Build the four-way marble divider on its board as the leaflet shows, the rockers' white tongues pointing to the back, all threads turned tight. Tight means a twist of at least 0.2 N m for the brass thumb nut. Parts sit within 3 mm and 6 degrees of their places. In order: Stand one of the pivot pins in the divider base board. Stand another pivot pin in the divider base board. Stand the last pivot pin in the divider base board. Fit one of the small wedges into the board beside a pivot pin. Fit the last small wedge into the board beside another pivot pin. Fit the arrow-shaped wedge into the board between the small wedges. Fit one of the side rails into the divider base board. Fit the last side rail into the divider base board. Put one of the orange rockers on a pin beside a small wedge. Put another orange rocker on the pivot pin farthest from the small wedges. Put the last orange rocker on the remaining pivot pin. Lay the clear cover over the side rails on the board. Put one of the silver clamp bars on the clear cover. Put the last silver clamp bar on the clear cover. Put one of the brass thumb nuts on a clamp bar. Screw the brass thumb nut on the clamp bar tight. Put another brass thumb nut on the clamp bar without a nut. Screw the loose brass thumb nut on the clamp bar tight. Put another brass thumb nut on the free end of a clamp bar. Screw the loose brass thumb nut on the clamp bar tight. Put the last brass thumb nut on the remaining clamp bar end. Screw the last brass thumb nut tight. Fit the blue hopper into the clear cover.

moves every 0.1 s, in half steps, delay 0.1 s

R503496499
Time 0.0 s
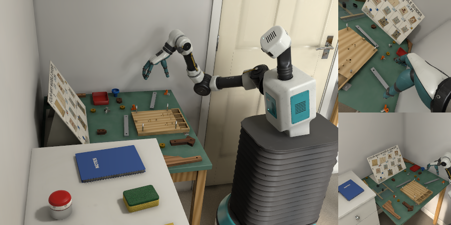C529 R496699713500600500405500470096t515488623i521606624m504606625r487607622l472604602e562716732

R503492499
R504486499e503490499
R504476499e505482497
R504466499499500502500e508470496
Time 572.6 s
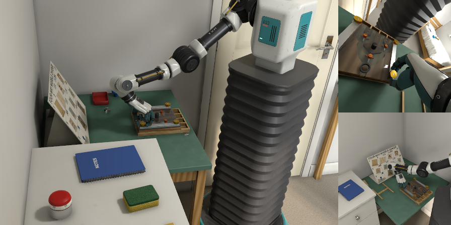C529 R482724635500600500600500497026t515526624i523567625m507568625r490540566l479539559e528651656

hold
R504496499500508500500t500504500i500495500m500495500
R504498501500522500500
R503498503499556502500t500504500i501500500m500495500
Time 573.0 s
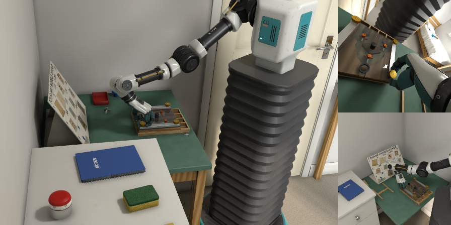C529 R483724635500600500600500493023t515528624i523566626m507565626r490540566l479539559e528651656

R501498503499588502500t501505499i500497499m500497499
R501498503500608500500t503518494i498490497m499492496r500500498l500500498
R503496503498616499500t505529488i497484494m499486492r500500497
R504496501498618499500i498484495m499486493l501500497
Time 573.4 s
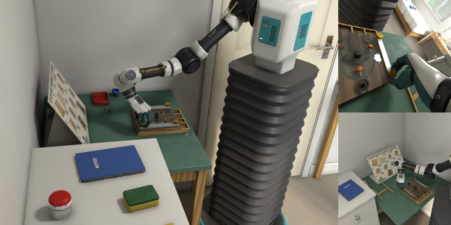C529 R482724635500600501579501439018t514531624i524565625m506563625r490540565l479539558e532659672

R504494499498618499500i498483494m499486494r500500497
R504494499498614499500r500500497l501501498
R504494499497606501500t505525490i497484495m500487495l501501498
R505494497499602502500t505524491i498486495m500489495r500500497l500500498
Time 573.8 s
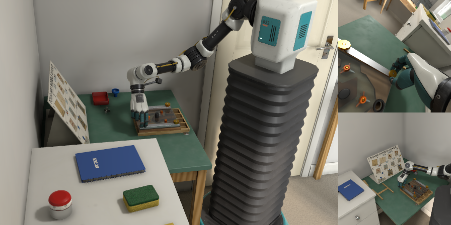C529 R482724635501600501512501401016t514532623i524564625m505562625r490540561l479540555e543666697

R503494497499604502500t504521493i498487496m500490496l500500498
R503494497499604502500t504517494i498489497m500491496r500500497l500500498
R503494497499602502500t504515495i498490497m500493497l500501498
R503496497499602502500t504514496i499491498r499501498
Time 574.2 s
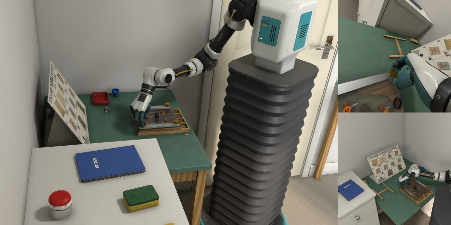C529 R483724636501600500445501416017t514531624i524564625m506563625r491540558l479540553e557671704

R501496496501606503500t504513496m500494497l500501499
R501494496501612503500t504516495i498491497m500493497l500501499
R501494496501614503500i498491497r500501499
R501496496501616503500
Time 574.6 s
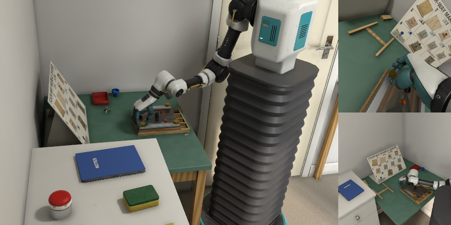C529 R483724636501600499403501475018t514531624i524564625m506562625r490541557l478541551e570678692

R499496497502618501500t504518494i499490497m500492497r500502499
R499494497502620501500t504519494i498489497
R499494497504618501500
R499494497504614501500
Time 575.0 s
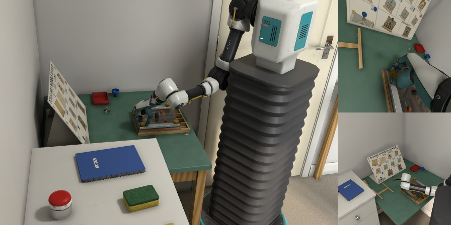C529 R483724635500600499415501552018t514530624i523564625m507562625r490543556l478541551e571679671

R499494497502602501500
R499494497502584501500t504518494i499491497m499494497
R498494499503550499500
R498494499503522499500t505517495
